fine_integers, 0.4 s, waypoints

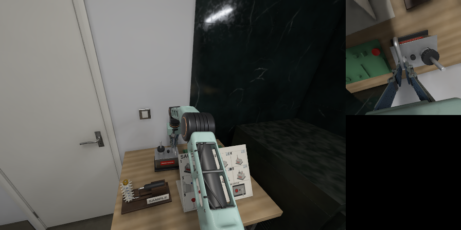R 729 -52 176, 19 -2 -98, 7 100 -1, 12. Base. Camera 11 115 755, 88 -20 -43, -22 -98 0
72869,-5242,17616,955,29515,-195,1178,0,0,0

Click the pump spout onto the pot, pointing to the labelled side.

72767,-5220,17816,954,29515,-193,2498,12,-90,0
